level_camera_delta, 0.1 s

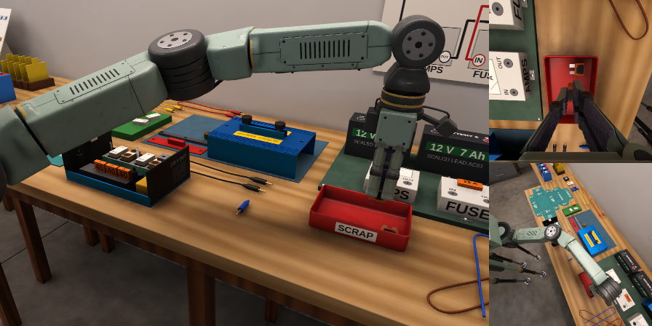R 250 322 555, 0 100 0, -41 0 -91, 8. Base. Camera 1209, 1 45 89, 100 -3 0

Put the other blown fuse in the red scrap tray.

R500523500500501500492 B500500500
